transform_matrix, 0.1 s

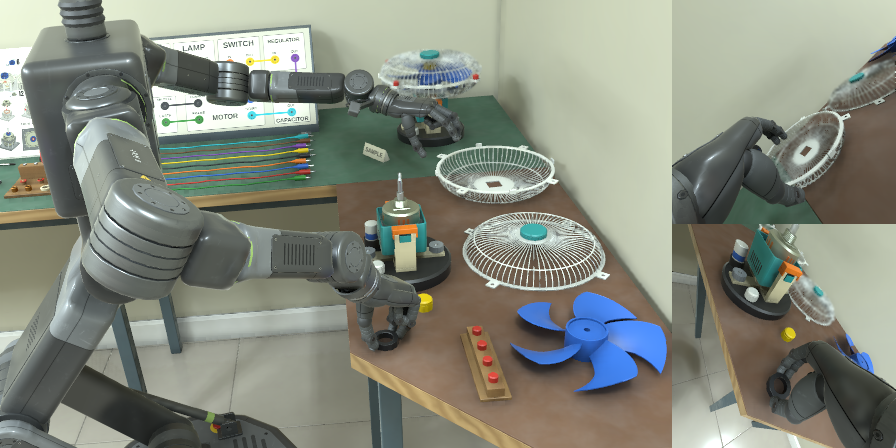R 364 -344 15, 0 0 -100, 89 45 0, 33, tips 15 22 124, 23 70 125, 7 69 125, -10 43 56, -22 42 51. L 670 188 88, 41 -35 -84, -65 54 -54, 77, tips 15 0 125, 24 -93 126, 7 -93 125, -10 -40 66, -22 -39 60. Camera 110 -1194 688, 19 86 -47, 96 -26 -7
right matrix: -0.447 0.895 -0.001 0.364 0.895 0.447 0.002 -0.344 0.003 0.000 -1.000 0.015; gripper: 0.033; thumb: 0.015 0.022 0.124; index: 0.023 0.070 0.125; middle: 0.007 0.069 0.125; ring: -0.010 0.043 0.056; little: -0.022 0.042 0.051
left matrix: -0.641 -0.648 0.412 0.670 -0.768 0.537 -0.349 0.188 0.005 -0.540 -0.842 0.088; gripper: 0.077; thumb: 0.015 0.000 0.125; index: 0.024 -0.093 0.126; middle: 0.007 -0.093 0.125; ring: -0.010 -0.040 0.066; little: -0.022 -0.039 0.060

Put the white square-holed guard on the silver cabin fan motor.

right matrix: -0.447 0.894 -0.001 0.364 0.894 0.447 0.003 -0.344 0.003 0.000 -1.000 0.015; gripper: 0.018; thumb: 0.016 0.038 0.120; index: 0.022 0.062 0.123; middle: 0.006 0.063 0.123; ring: -0.010 0.044 0.055; little: -0.021 0.042 0.051
left matrix: -0.641 -0.644 0.418 0.671 -0.768 0.539 -0.347 0.189 -0.002 -0.544 -0.839 0.085; thumb: 0.015 0.000 0.124; middle: 0.007 -0.093 0.126; ring: -0.010 -0.040 0.065; little: -0.021 -0.039 0.060
